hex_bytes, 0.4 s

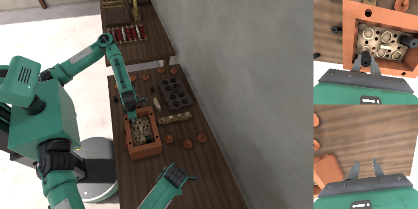R 70 862 121, 0 100 1, 22 1 -97, 40. L -145 883 498, 0 100 -1, 23 -1 -97, 26. Base. Camera 1788, 0 83 56, 100 0 0

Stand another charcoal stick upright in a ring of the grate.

8027E4805800800800A2B7F47E1812800800800E03800800800
